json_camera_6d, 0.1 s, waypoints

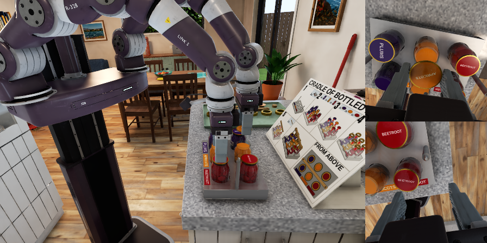R 101 77 540, 6 90 43, -7 44 -90, 68. L 202 18 642, 8 90 43, -7 43 -90, 49. Base. Camera 480, -6 -90 -43
{"right": {"position": [0.101, 0.077, 0.540], "rotation": [0.996, -0.026, -0.088, -0.068, 0.436, -0.898], "gripper": 0.068}, "left": {"position": [0.202, 0.018, 0.642], "rotation": [0.994, -0.039, -0.098, -0.071, 0.434, -0.898], "gripper": 0.049}, "base": [0.000, 0.000, 0.000]}

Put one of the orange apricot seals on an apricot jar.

{"right": {"position": [0.101, 0.077, 0.540], "rotation": [0.996, -0.019, -0.087, -0.070, 0.433, -0.899], "gripper": 0.068}, "left": {"position": [0.202, 0.018, 0.642], "rotation": [0.995, -0.041, -0.094, -0.068, 0.431, -0.900], "gripper": 0.046}, "base": [0.000, 0.000, 0.000]}
